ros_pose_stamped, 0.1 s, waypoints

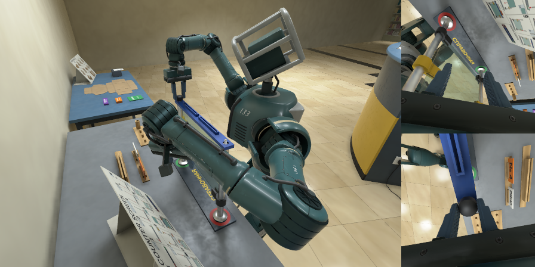R 360 -155 393, -1 1 -100, 91 41 -1, 31. L 358 243 340, -16 -40 -90, 94 -35 -1, 56. Base. Camera 340 710 721, -7 -85 -52, -100 9 0
right_pose: {position: {x: 0.3603, y: -0.1553, z: 0.3927}, orientation: {x: -0.545, y: -0.839, z: -0.002, w: 0.009}}
right_gripper: {position: 0.0309}
left_pose: {position: {x: 0.3576, y: 0.2429, z: 0.3397}, orientation: {x: 0.801, y: 0.558, z: -0.183, w: 0.121}}
left_gripper: {position: 0.0562}
base: {forward: 0.0000, left: 0.0000, turn_left: 0.000}

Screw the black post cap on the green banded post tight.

right_pose: {position: {x: 0.3597, y: -0.1546, z: 0.3937}, orientation: {x: -0.656, y: -0.755, z: 0.004, w: 0.009}}
right_gripper: {position: 0.0275}
left_pose: {position: {x: 0.3573, y: 0.2431, z: 0.3399}, orientation: {x: 0.797, y: 0.563, z: -0.180, w: 0.122}}
base: {forward: -0.0001, left: -0.0001, turn_left: 0.000}
